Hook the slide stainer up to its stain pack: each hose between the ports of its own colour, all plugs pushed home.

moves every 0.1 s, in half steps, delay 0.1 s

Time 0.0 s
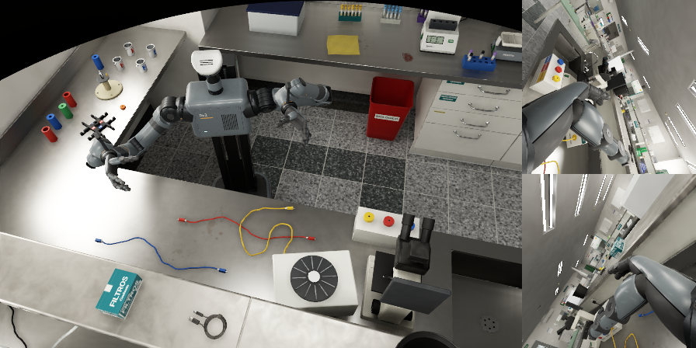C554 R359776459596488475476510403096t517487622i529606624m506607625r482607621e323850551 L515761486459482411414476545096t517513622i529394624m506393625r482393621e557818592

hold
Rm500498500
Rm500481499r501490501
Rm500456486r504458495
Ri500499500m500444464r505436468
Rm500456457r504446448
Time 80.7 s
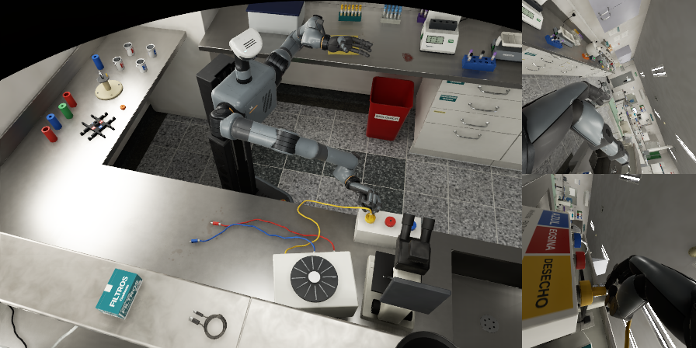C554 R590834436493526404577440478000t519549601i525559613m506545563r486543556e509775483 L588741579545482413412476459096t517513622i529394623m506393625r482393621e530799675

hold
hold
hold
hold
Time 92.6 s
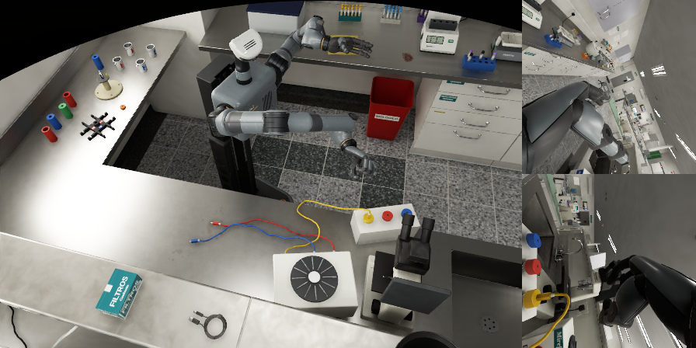C554 R580803457486545412573444460015t517524608i526568609m506544575r487540567e499744483 L588741577545482413412476459096t517513622i529394623m506393625r482393621e530799675

R440476490535516501500
R438482487534516502500
R436486483534516502500
R432490479534518499500
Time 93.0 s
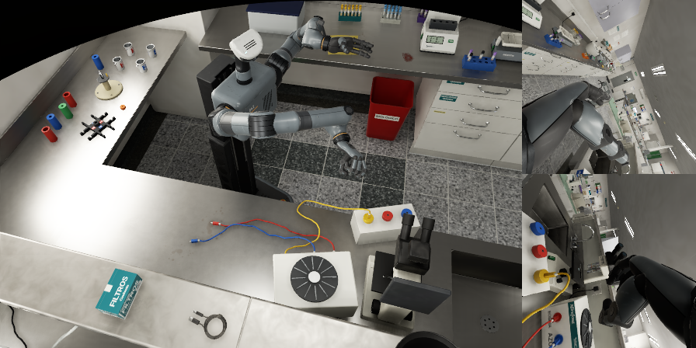C554 R567798456477566428567458439015t517524608i526568609m506544575r487540567e487737474 L588742577545482413412476459096t517513622i529394623m506393625r482393621e530799675

R427496475532518498500
R424502472532518498500
R420506465531520497500
R414510459531520494500
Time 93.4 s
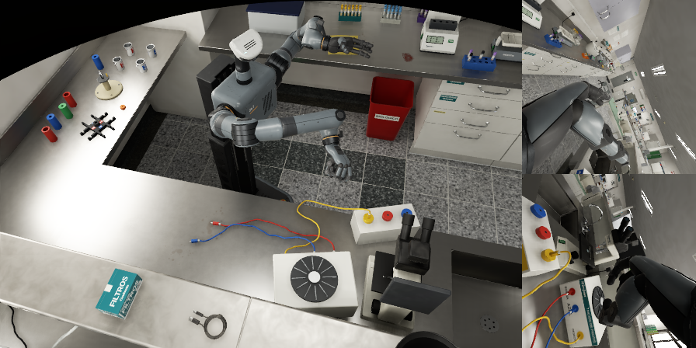C554 R551797452470581450558474423015t517524608i526568609m506544575r487540567e472736464 L588742577545482413412476459096t517513622i529394623m506393625r482393621e530799675

R410516452530520492500
R410520444525520491500
R418520435520516491500
R429520426515514490500
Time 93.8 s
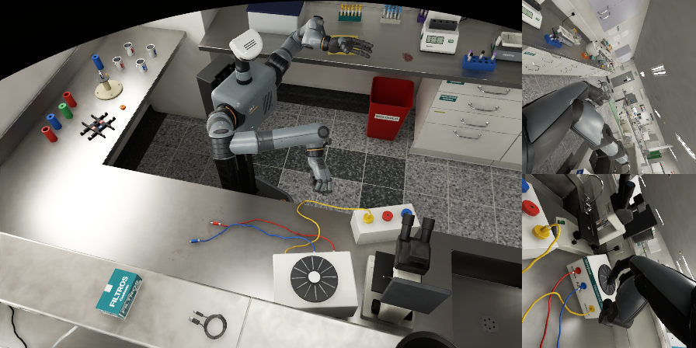C554 R532801443470591473545489411015t517524608i526568609m506544575r487540567e451740455 L588742577545482413412476459096t517513622i529394623m506393625r482393621e530799675

R448518425511510491500
R470512433506506494500
R488506449
R498502476
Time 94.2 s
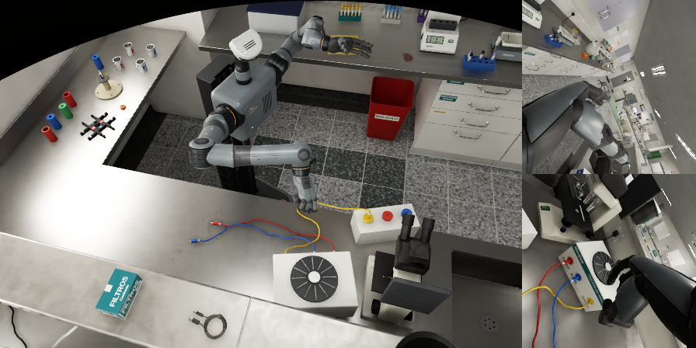C554 R521805428474595484538494407015t517524608i526568609m506544575r487540567e435745452 L587741577545482413412476459096t517513622i529394623m506393625r482393621e530799675

hold
hold
hold
hold
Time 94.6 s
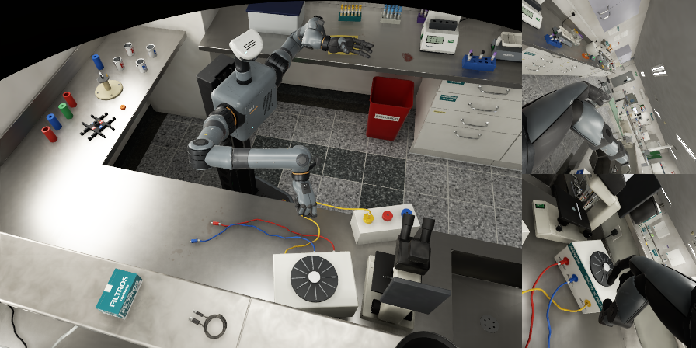C554 R520805425474595484537494407015t517524608i526568609m506544575r487540567e435746452 L588742577545482413412476459096t517513622i529394623m506393625r482393621e530799675

E499500
E485505
E457514
E423525
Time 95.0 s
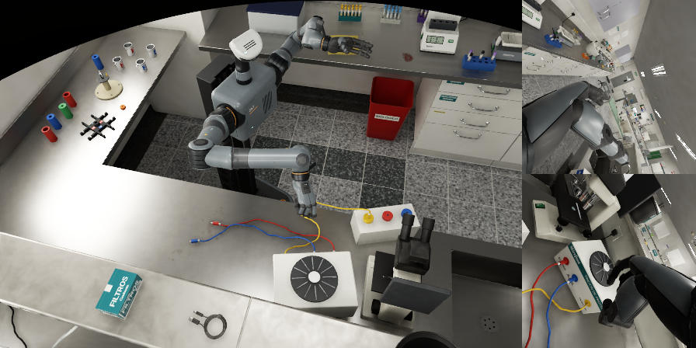C554 R520805425474595484537494407015t517524608i526568609m506544575r487540567e435746452 L588742577545482413412476459096t517513622i529394623m506393625r482393621e530799675

E392534
E374540
E370542
E383538
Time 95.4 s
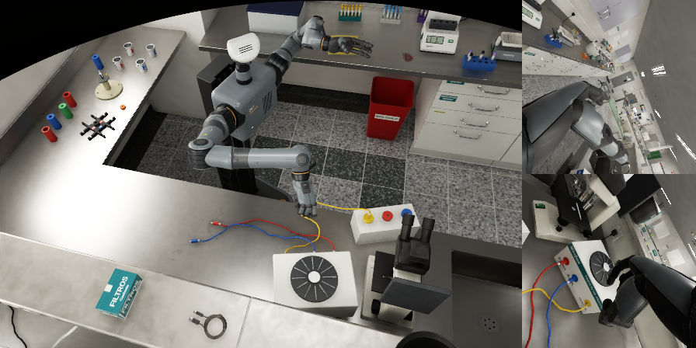C554 R520805425474595484537494407015t517524608i526568609m506544575r487540567e435746452 L588742577545482413412476459096t517513622i529394623m506393625r482393621e530799675

E411529
E447517
hold
hold
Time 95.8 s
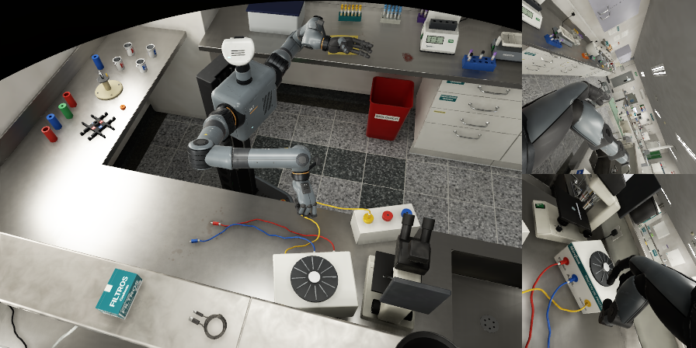C554 R520805425474595484537494407015t517524608i526568609m506544575r487540567e435746452 L588742577545482413412476459096t517513622i529394623m506393625r482393621e530799675

hold
hold
hold
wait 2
L502506498496502504500
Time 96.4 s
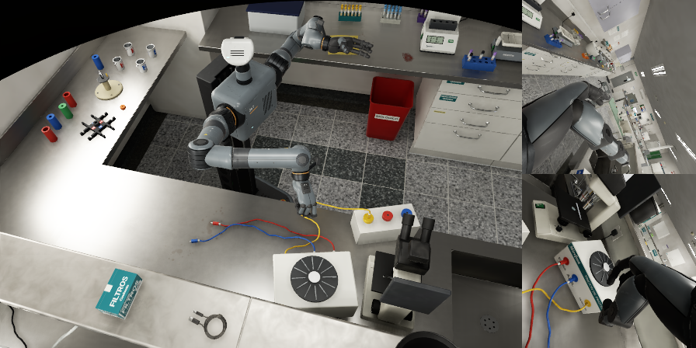C554 R520805425474595484537494407015t517524608i526568609m506544575r487540567e435746452 L588742577545482413412476459096t517513622i529394623m506393625r482393621e530799675

L508522495490508517500
L511544491479514532500
L514564484467518548500
L514580478454522563500
